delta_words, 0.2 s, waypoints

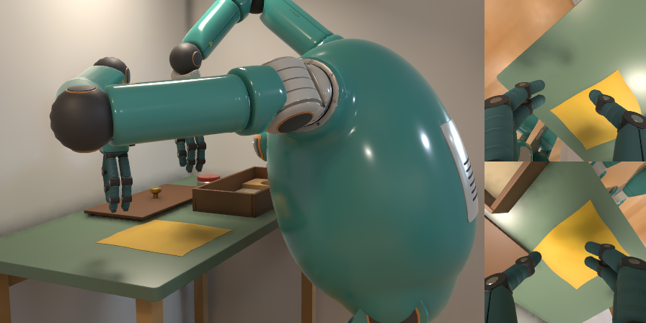R -124 223 1406, 1 100 0, 41 0 -91, 60, tips 0 -42 146, 12 35 147, -12 35 147. L -248 256 1171, 0 100 -1, -41 0 91, 61, tips 0 42 146, 12 -36 147, -12 -36 147. Base. Camera 377, 0 16 99, 100 1 0

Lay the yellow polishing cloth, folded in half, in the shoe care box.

R down 9 away 3 ccw 9 close 6t500506499i500494499m500494499 L right 9 down 5 away 20 ccw 9 close 10t500493499i500505499m500505499 B500500500
